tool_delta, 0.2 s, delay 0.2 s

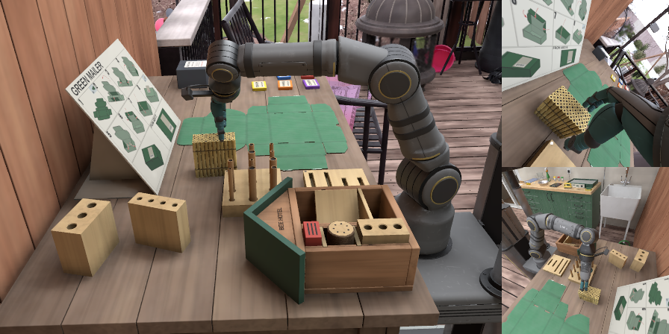R -85 432 951, -1 100 -1, -10 1 100, 61, tips 12 2 105, 18 76 105, 3 77 105. Base. Camera 1400, -2 49 87, 100 3 0

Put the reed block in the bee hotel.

R508531510499499502501t500501500i500500500m500500500
